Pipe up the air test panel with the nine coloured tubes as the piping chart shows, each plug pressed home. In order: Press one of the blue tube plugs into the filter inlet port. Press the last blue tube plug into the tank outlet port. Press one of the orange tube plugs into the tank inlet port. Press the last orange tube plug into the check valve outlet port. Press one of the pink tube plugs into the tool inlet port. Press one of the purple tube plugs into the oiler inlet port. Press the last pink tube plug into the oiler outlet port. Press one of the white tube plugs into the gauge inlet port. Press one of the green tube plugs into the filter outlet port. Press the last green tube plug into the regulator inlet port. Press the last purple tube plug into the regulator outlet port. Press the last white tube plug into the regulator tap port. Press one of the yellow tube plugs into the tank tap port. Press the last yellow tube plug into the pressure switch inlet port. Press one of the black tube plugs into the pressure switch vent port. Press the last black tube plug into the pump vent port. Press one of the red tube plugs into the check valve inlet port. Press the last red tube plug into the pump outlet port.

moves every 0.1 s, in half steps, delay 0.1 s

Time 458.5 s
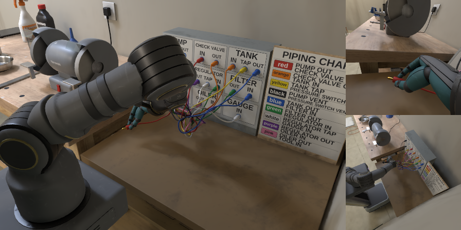C530 R463615438444583494480494598003t513527604i514547606m506538553e489535350

R525384517499576517500t502515495i502485494
R532390525501580516500t502517494i503484493
R539400532501582513500t502518493i504482492
R546418542502584511500t502519492i504481491
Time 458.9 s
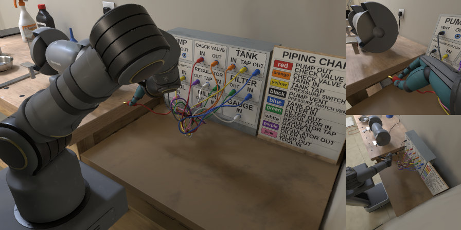C530 R467596442440577520525495597002t514527604i514546605m506538552e477523340

R552438552503584508500t502520493i504480491
R554458563503584505500
R555472569502586503500
R551480569499586503500
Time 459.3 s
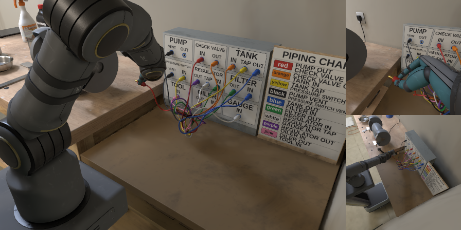C530 R476585452453574547568496573001t515528604i514546606m506538552e468514344

R546480565498586501500e407456604
R538474561500586500500e421472595
R533470555502586499500
R528472544500586500500
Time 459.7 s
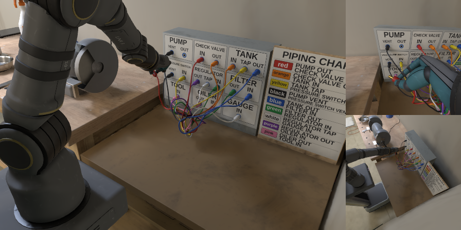C530 R484582464480574564595498532001t515528604i514546606m506538552e455509359

R523476533498586501500
R522480524497586502500t501519492
R522482519499586503500
R526488519499580503500
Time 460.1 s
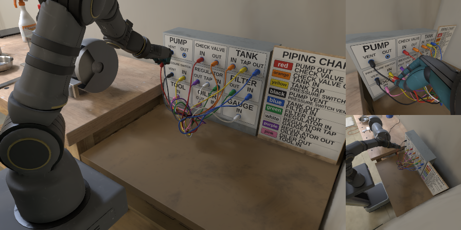C530 R489577469513574566598499482001t515528604i514546606m506538552e460514371

R532496525498572501500
R536504531498556501500
R539510539500538500500
R535508537500522500500
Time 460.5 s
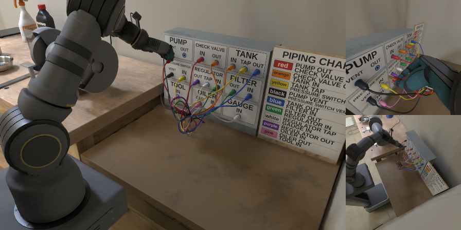C530 R495577474536575556584500445001t514529604i513546606m506538552e463524386

R526506531
R516502518
R508500509t500518493i504479490
R506498501502500499500t500512496i503485494
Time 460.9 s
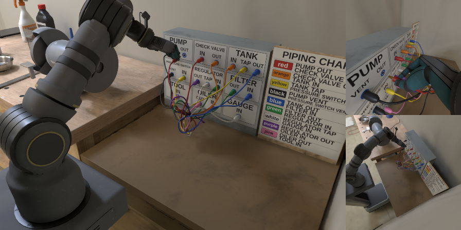C530 R500578478540575553580500440001t514529604i513546606m506538552e464528391

Rt499507498i502490496
hold
Rt501508498
Rt501506498i500494498
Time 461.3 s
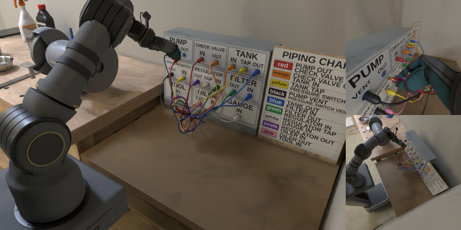C530 R500578478540574554580500440000t513531603i515540603m506538552e464528391

Rt501507498i501493498
Rt500501501i499501501m500499510
Rt500501501
R502498499t500502501
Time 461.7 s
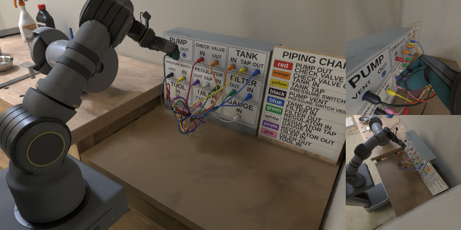C530 R500578478540574554580500440000t512531604i515541604m506536557e464528391

Rt501505500
hold
Rt501506498i501496499
Rt501504498i501496499m500500497
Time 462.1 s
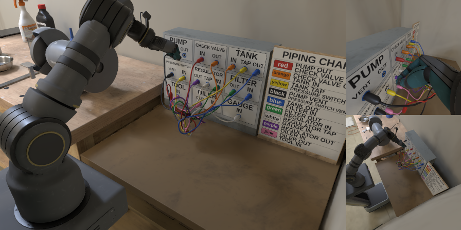C530 R500577478540574554580500440000t512533605i514543605m505537562e464528391

hold
Rt501504499
Rm500500498
Rm500500498
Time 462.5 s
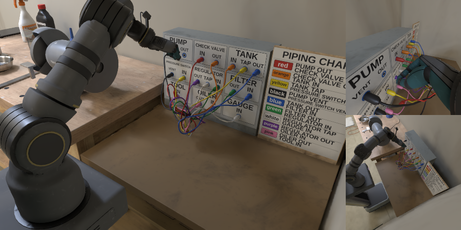C530 R500577478540574554580500440000t512533604i515542605m506537559e464528391

hold
hold
hold
hold
